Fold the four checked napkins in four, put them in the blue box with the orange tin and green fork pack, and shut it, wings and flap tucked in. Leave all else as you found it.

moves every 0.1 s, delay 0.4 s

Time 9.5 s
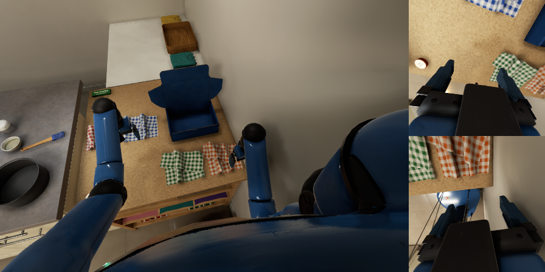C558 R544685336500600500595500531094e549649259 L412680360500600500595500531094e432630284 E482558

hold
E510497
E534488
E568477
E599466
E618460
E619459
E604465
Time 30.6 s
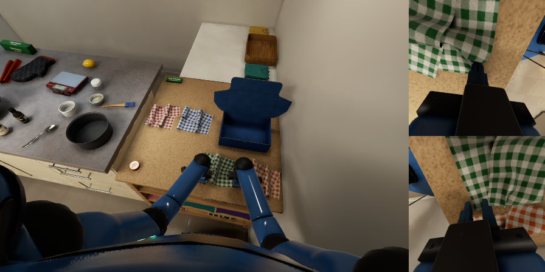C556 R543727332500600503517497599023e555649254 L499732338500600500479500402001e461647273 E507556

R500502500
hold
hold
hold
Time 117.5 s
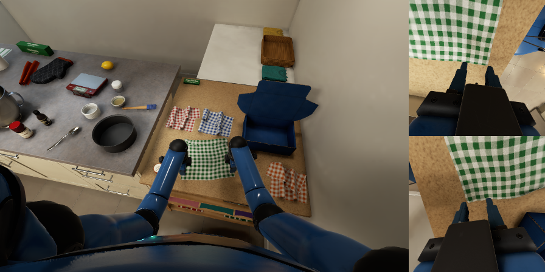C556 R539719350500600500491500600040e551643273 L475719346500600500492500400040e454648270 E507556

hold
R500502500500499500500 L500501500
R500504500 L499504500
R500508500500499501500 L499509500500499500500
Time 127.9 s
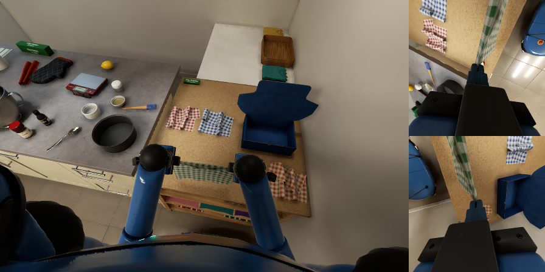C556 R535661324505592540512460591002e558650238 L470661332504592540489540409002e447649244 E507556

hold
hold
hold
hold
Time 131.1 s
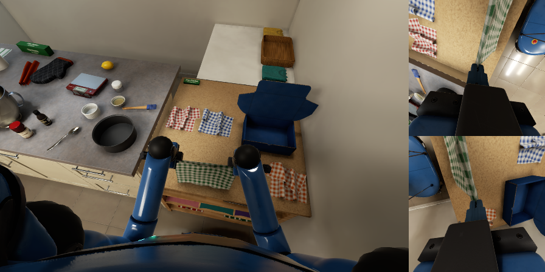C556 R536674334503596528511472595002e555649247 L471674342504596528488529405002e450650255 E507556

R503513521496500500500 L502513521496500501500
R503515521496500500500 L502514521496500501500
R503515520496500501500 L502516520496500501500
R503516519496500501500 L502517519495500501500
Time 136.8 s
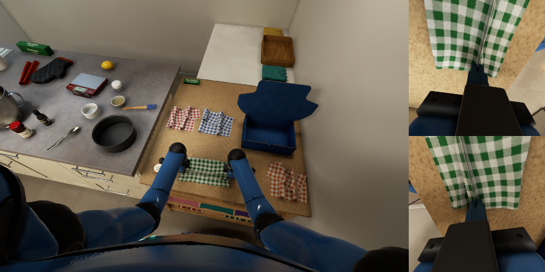C556 R537731342500600500512500599002e551645268 L472731350500600500488500401002e455647277 E507556

hold
hold
hold
R500501500 L500502500
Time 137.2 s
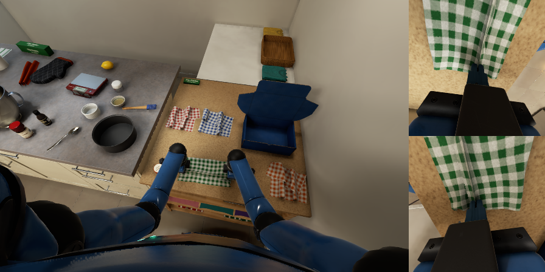C556 R537732342500600500512500599002e551645269 L472732350500600500488500401002e455646277 E507556

R500502500 L500503500
L499501500
L499499500
hold
R501500499500500500510 L500500500500501500510
R500500498500500500508 L499500498499501500508
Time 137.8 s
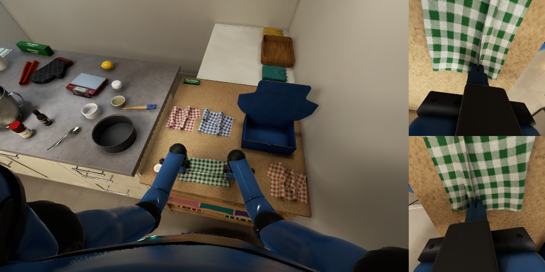C556 R537732342500600500512500599002e551645269 L472732350500600500488500401002e455646277 E507556

R500500496500500500515 L499500496500500501515
R500499495 L499500496
R499499496500500500513 L500500495500500500518
R499500496 L499499495
R499500496500500500508 L499499495500500500508
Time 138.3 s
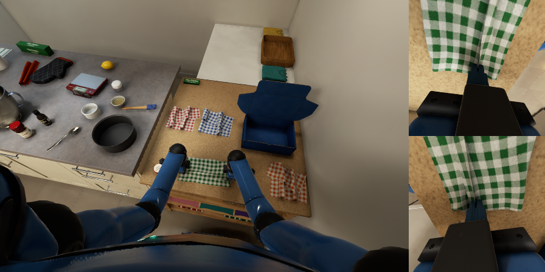C556 R537733341500600500512500599011e551645268 L472732350500600500487500401002e455647276 E507556

R499499496 L500500496
R499500495500500500507 L500502496500500500507
R499501495 L500502495
R500501496 L499501495
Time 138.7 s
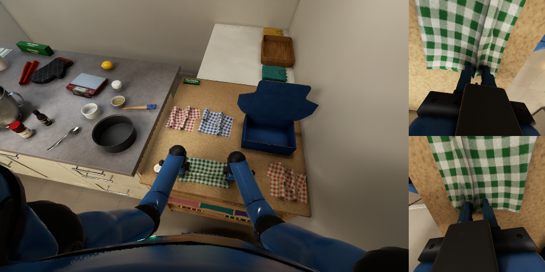C556 R537733340500600500512500599031e552646266 L472732348500600500487500401031e455647274 E507556

R500500497
R500501499 L500501499
hold
hold
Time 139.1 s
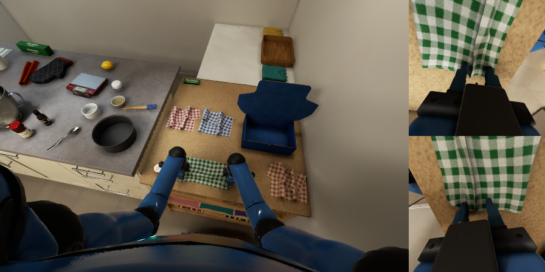C556 R537733338500600500512500599039e552646264 L472733346500600500487500401039e454648272 E507556

hold
hold
R500497500 L500498499
R500494500 L500494499
R500489500 L500488501
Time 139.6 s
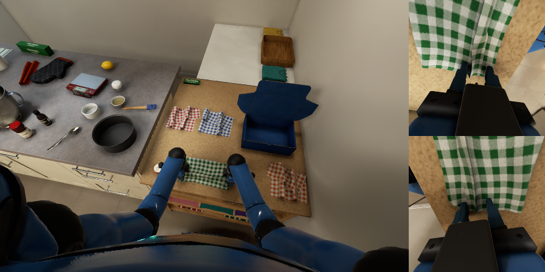C556 R537733337500600500512500599039e552646264 L472733346500600500487500401039e454648272 E507556

R500484500 L500483501
R500479499 L500480500
R500477499 L500478499
R500479500 L500479500
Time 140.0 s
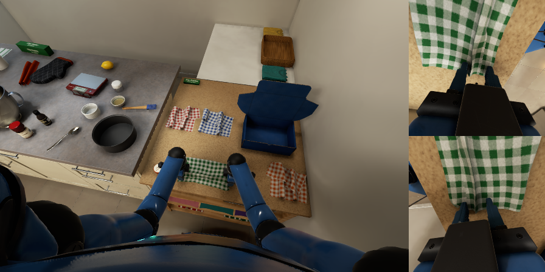C556 R537730337500600500512500599039e552647262 L471730345500600500487500401039e454648271 E507556

R500483500 L500482500
R500488500 L500487500
R500492500 L500492500
R500496500
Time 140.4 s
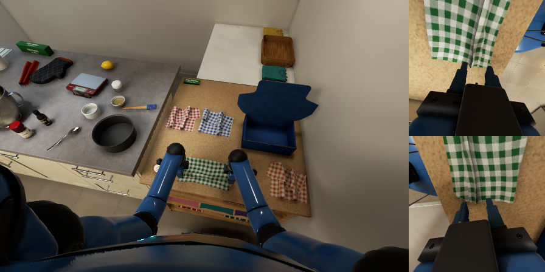C556 R537721337500600500512500599039e553647260 L471721345500600500487500401039e453648269 E507556

L500499500
hold
hold
R499499501500502500500 L499498500500500499500
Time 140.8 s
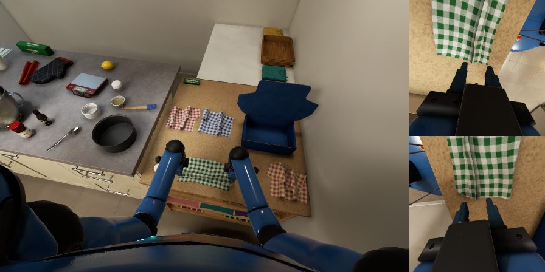C556 R537717337500600500512500599039e553648259 L471717345500600500487500401039e453648268 E507556

R497498502500504500505 L497496501
R495498503500507500500 L494495502499500498500
R494498503500510500509 L492493502499500497500
R492497504500513500500 L491490503500500496500
R491497505500514500514 L490489503500500495500
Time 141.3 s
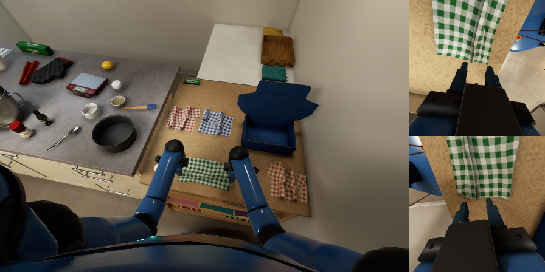C556 R536716338500600500515500599039e552647260 L471716346501600500487500401039e453648268 E507556

R491497506500515500500 L490489503499500495500
R491497505500515500504 L491490503499500496500
R491498505500514500500 L491490503499500496500
R490499505500514500504 L492490503499500495500
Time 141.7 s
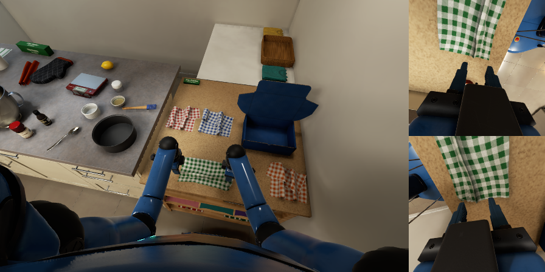C556 R533716339500600500533500594053e551647262 L467712347507600499487500401039e452648268 E507556

R490499505500515500500 L492491504500500495500
R491499505500515500505 L493492503500500496500
R491498505500515500500 L494492503499500496500
R490499504500515500503 L494493503499500495500
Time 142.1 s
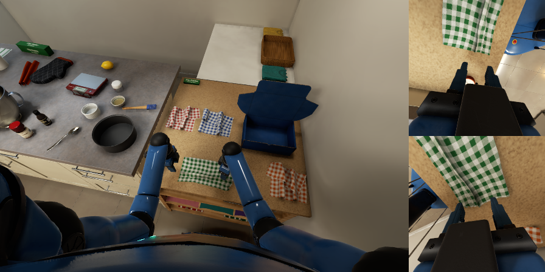C556 R529715342500600500554500584061e550646266 L463708348514599498487499401039e451648270 E507556

R490500504500515500500 L495494503499499495500
R491500505500514500500 L496494503499500496500
R490500505500514500500 L496494503500500496500
R490500504500514500500 L497495503500500496500
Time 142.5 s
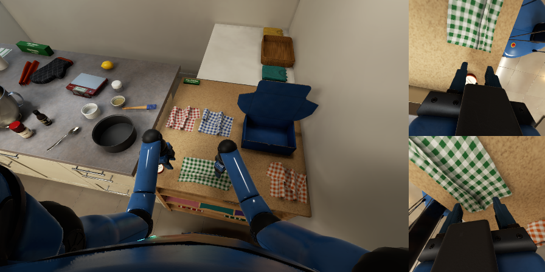C556 R524714344501600500572500569069e548645269 L460704350521598497487500401039e449648272 E507556

R490501504500515500500 L497495503499500496500
R490502504500515500500 L497495503499500495500
R490502504500514500500 L497496503500500495500
R490502504501514501500 L497496503500500496500
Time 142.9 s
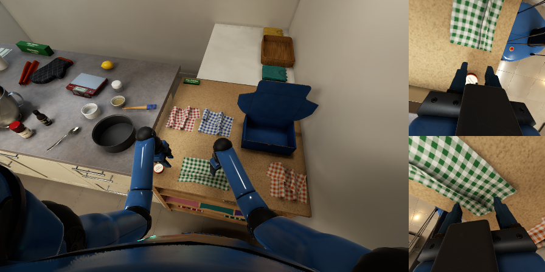C556 R520715346501600499586500551069e546643272 L458702351527596496487500401039e448647274 E507556

R490503504501515501500 L498495503499500496500
R490504503500515500500 L498495503499500496500
R489504504500515500500 L498496503499500496500
R489505504500515500500 L499497504500500496500
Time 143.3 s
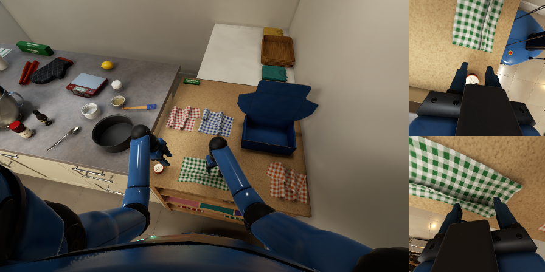C556 R515716348500600500595500531069e544642275 L457700352534594496487500401039e447647276 E507556

R490505504500514500500 L499497504500500496500
R490505504500514500500 L500497503499500496500
R490505503500513500500 L500498503499500496500
R491504503500511500500 L500499502500500496500
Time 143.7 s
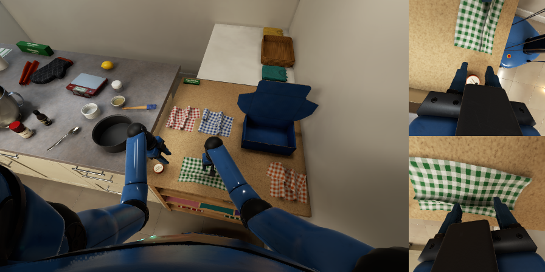C556 R511718350500600500600500507069e541640278 L456698354540592495487500401039e446646278 E507556

R494503501500508500500 L500499502
R496501501501505500500 L501499501500500499500
R499501500500503500500
hold
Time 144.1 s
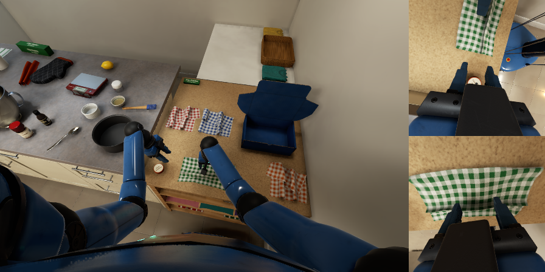C556 R507720351501600499599499488069e538637282 L456698355546589494487500401039e445645281 E507556

L500500500
hold
hold
R500501500
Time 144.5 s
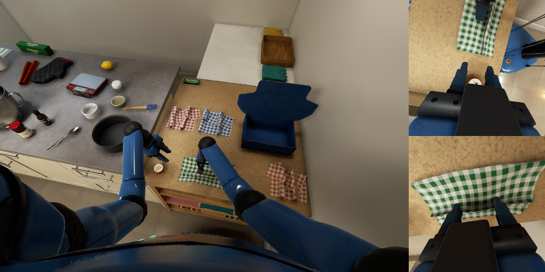C556 R506721352501600499598499482069e537636283 L457697356546588494487500401039e444645281 E507556

R500504501
R500507503501499501500
R501510504
R501513502
R500514501
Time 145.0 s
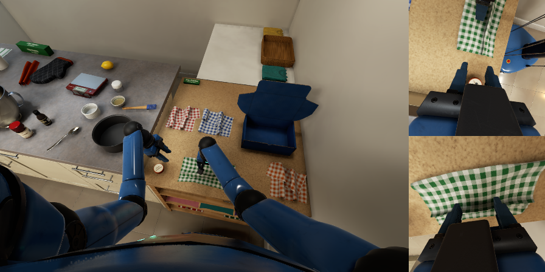C556 R506722352501600499598499482069e537636284 L457698356546588494487500401039e444645281 E507556

R500513500
R500511500
R500508500
R500505500
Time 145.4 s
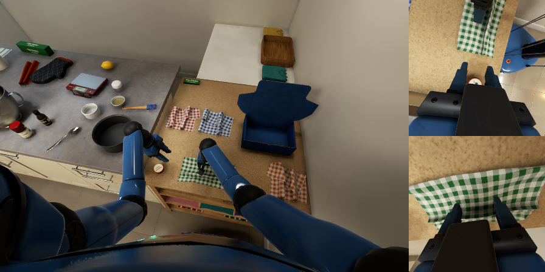C556 R506727353500600500599500483069e535634287 L457698356546588494487500401039e444645281 E507556

hold
hold
hold
hold
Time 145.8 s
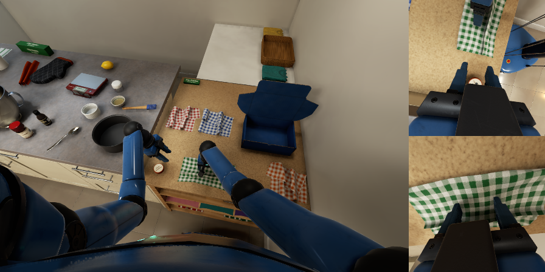C556 R506731353500600500599500483069e534631290 L457698356546588494487500401039e444645281 E507556

R500501500
R500504500
R500504500
R500503499
R500502500
R500503500
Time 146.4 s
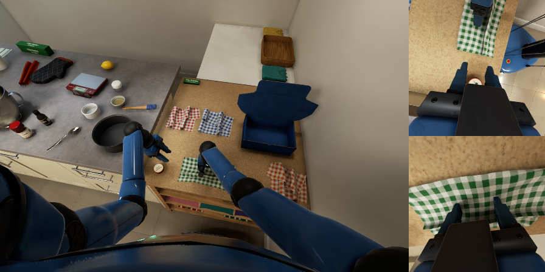C556 R506732353500600500599500483069e534630292 L457698356546588494487500401039e444645281 E507556

hold
hold
R500502500
hold
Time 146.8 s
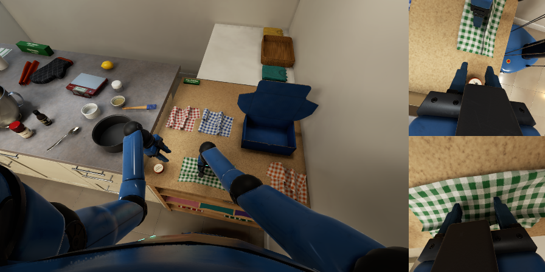C556 R506733353500600500599500483070e533628294 L457698356546588494487500401039e444645281 E507556

R500502499500500500491
hold
hold
hold
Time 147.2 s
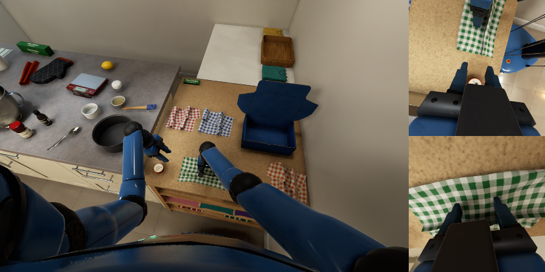C556 R506733353500600500599500483070e533629294 L457698356546588494487500401039e444645281 E507556

hold
R501503499
R501503499500500500491
hold
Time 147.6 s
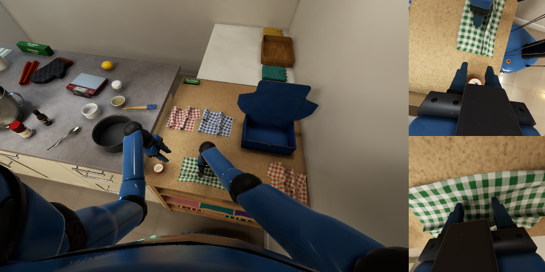C556 R506733353500600500599500483061e533629293 L457698356546588494487500401039e444645281 E507556

hold
hold
R500502499500500500490
R501502499500500500490
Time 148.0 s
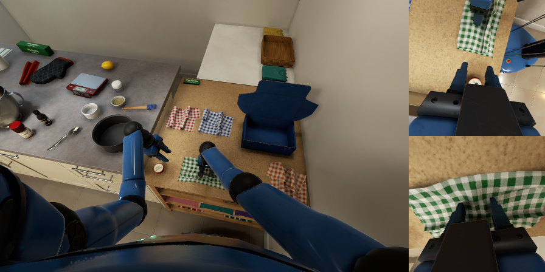C556 R506733354500600500599500483052e533628294 L457698356546588494487500401039e444645281 E507556

hold
hold
R501502498500500500492
hold
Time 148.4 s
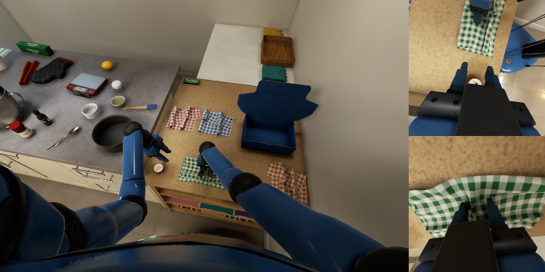C556 R506733353500600500599500483042e533629293 L457698356546588494487500401039e444645281 E507556

R501503499
hold
R500503498500500500491
hold
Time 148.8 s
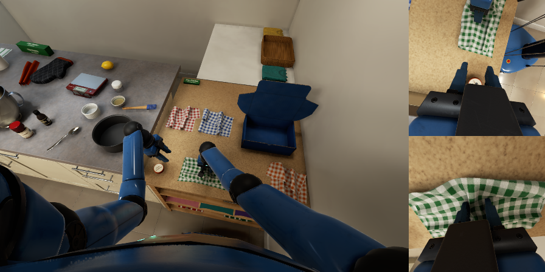C556 R506733353500600501599500483034e533629293 L457698356546588494487500401039e444645281 E507556

R501502498
hold
R501502499500500500491
hold
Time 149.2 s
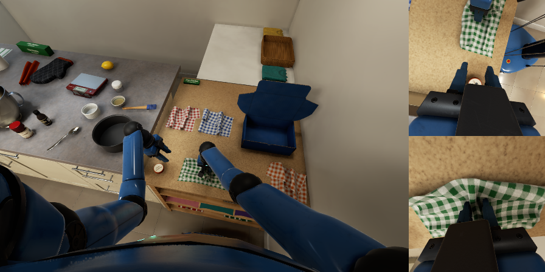C556 R505733354500600501599500483026e533629294 L457698356546588494487500401039e444645281 E507556

hold
hold
R501502499499500500492
hold
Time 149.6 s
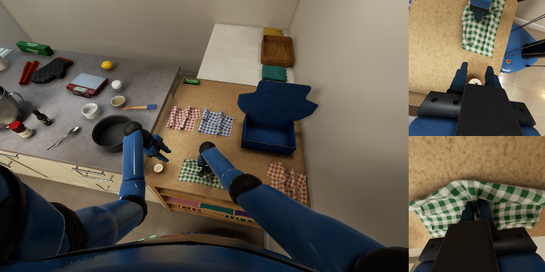C556 R506733353500600501599500483017e533629293 L457698356546588494487500401039e444645281 E507556

R500502498
hold
R500503499500500500495
hold
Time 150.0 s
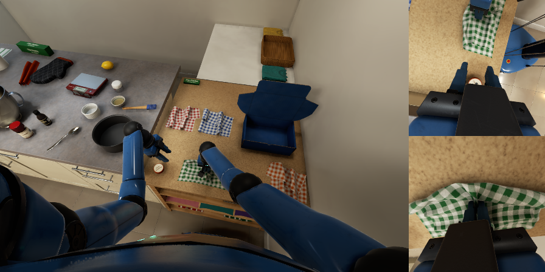C556 R506733353500600500599500483009e533628294 L457698356546588494487500401039e444645281 E507556

hold
hold
hold
hold
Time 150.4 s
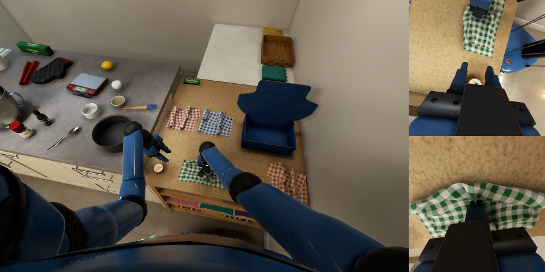C556 R506733354500600500599500483002e532628294 L456697356546588494487500401039e444645282 E507556

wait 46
R500502498500500501513
hold
R500502499500500500500
hold
hold
hold
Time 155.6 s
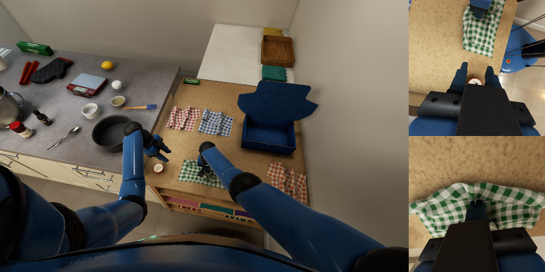C556 R506733353499600500599501483003e533629293 L457698356546588494487500401039e444645281 E507556

R501502498500500500512
hold
hold
hold
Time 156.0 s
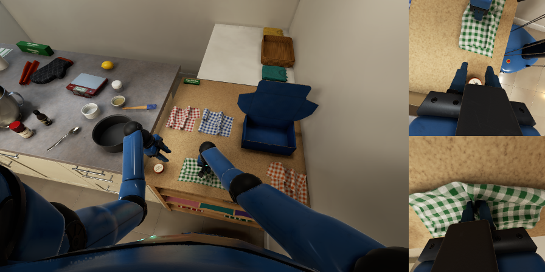C556 R505733353500600500599500483015e533629293 L457698356546588494487500401039e444645281 E507556

R501501499500500500512
hold
hold
hold
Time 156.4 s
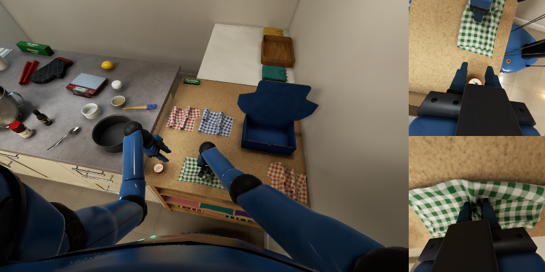C556 R505733353500600501599500483027e533629293 L457698356546588494487500401039e445645281 E507556

R501501499499500500512
hold
hold
R501502499
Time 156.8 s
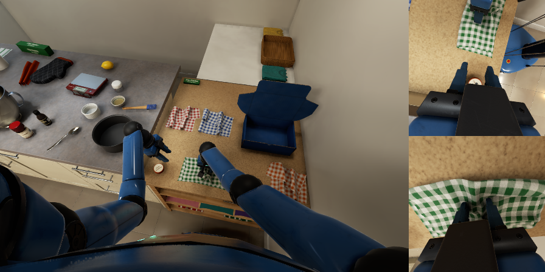C556 R506733353500600501599500483039e533629292 L457698356546588494487500401039e444645281 E507556

R501502499500500500512
R501501499
hold
hold
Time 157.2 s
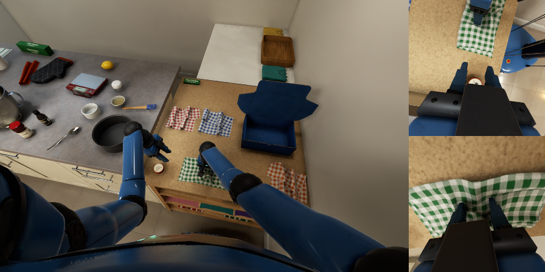C556 R506733353500600500599500483051e533629293 L457698356546588494487500401039e444645281 E507556

hold
R501502499
R501502499500500500511
hold
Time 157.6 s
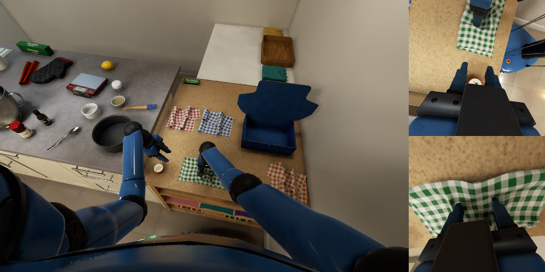C556 R506733353500600500598500483062e533629293 L457698356546588494487500401039e444645281 E507556

R501501499
hold
hold
R500502499
hold
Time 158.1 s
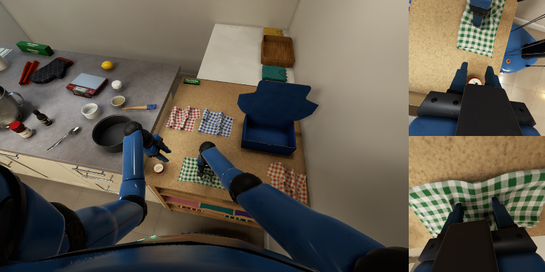C556 R506733353500600500598500483063e533629293 L457698356546588494487500401039e445645281 E507556

hold
R500497500
R501494499
R500488499
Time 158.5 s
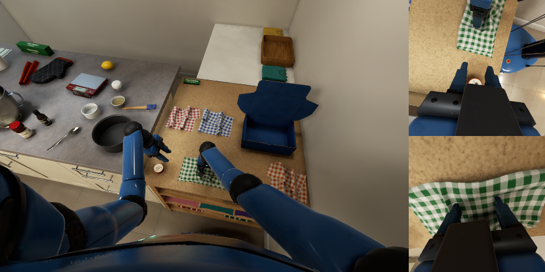C556 R506733353500600500598500483073e533629293 L457698356546588494487500401039e444645281 E507556

R500482499500500500491
R501477500
R504476499500500500479
R507476499
